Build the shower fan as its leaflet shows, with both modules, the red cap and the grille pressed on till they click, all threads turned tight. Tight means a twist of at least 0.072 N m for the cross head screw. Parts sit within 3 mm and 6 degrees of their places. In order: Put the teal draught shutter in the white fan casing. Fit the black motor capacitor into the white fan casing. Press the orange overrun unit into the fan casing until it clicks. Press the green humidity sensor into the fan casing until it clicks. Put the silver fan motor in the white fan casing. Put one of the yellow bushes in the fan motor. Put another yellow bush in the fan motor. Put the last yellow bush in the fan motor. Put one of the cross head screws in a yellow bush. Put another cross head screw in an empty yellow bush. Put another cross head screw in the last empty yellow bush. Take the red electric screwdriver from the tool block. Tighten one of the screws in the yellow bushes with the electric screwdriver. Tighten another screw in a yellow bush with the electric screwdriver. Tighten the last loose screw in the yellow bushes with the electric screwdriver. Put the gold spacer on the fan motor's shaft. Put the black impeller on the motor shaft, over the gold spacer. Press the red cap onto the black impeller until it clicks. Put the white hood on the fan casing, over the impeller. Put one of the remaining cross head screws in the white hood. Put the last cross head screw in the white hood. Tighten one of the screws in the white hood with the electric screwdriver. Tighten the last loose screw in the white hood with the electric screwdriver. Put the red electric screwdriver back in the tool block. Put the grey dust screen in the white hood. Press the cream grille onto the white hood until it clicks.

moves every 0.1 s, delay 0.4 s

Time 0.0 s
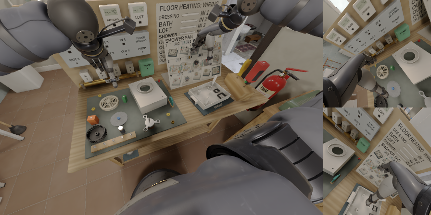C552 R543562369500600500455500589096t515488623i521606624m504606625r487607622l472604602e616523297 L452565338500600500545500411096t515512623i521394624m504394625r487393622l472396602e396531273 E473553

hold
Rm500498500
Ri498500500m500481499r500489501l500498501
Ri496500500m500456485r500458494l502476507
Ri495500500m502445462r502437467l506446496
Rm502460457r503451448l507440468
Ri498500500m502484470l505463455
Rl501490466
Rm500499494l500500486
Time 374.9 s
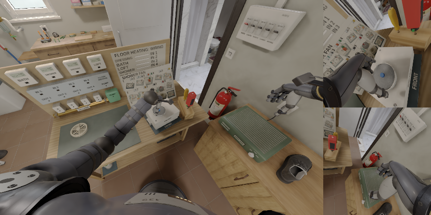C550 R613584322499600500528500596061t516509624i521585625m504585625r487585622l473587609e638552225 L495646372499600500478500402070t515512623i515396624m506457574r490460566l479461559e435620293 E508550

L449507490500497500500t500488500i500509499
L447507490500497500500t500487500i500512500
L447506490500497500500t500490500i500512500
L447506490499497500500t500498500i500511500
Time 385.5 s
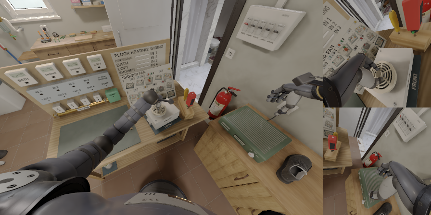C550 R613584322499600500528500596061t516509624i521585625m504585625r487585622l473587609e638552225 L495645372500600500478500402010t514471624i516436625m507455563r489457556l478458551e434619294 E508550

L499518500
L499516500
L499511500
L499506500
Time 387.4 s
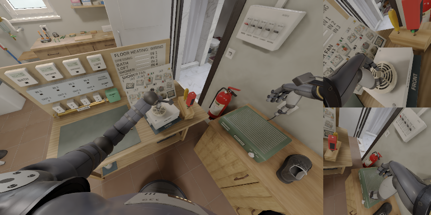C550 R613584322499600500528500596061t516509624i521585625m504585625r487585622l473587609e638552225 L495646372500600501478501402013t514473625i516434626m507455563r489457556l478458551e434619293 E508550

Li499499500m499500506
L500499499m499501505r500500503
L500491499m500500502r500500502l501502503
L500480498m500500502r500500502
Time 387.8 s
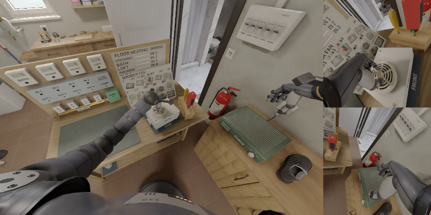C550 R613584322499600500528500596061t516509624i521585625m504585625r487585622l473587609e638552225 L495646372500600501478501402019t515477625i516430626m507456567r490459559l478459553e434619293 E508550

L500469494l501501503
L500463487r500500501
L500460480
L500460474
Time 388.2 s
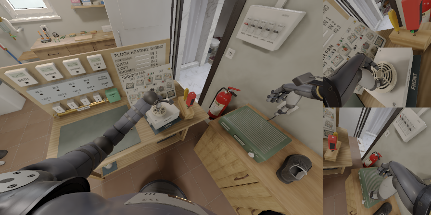C550 R613584322499600500528500596061t516509624i521585625m504585625r487585622l473587609e638552225 L495644372500600501478501402020t515477624i515429626m506457573r490460564l478460556e434619293 E508550

L500464473e499495506
L500468475
L500475481
L501483486
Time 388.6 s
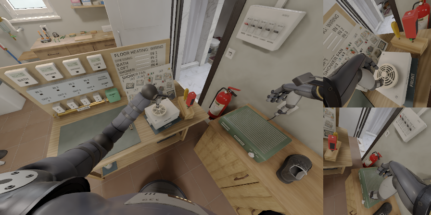C550 R613584322499600500528500596061t516509624i521585625m504585625r487585622l473587609e638552225 L496629366501600501478501402020t515477624i515429626m506457574r490460566l479461559e434617296 E508550

L501492493
L500497498
hold
L500500500
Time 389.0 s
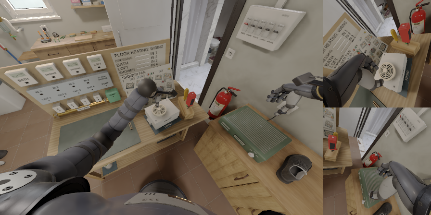C550 R613584322499600500528500596061t516509624i521585625m504585625r487585622l473587609e638552225 L495616356501600501479501402020t515477624i515429626m506457574r490460566l479461559e435616298 E508550

hold
hold
hold
hold
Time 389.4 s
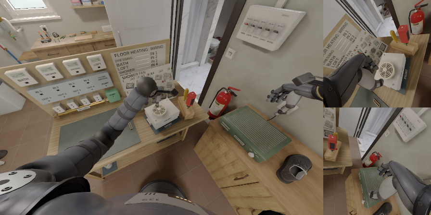C550 R613584322499600500528500596061t516509624i521585625m504585625r487585622l473587609e638552225 L496613354500600501478501402020t515477624i515429626m506457574r490460566l479461559e435615299 E508550

hold
hold
hold
hold
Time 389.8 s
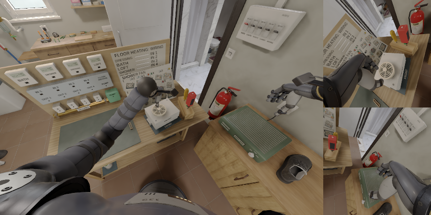C550 R613584322499600500528500596061t516509624i521585625m504585625r487585622l473587609e638552225 L496613354500600501478501402020t515477624i515429626m506457574r490460566l479461559e435615299 E508550

hold
hold
hold
hold
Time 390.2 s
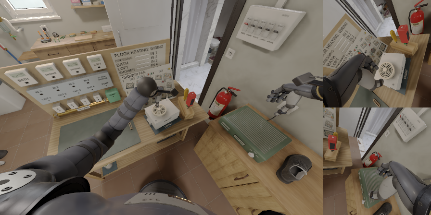C550 R613584322499600500528500596061t516509624i521585625m504585625r487585622l473587609e638552225 L496613354500600501478501402020t515477624i515429626m506457574r490460566l479461559e435615299 E508550

done
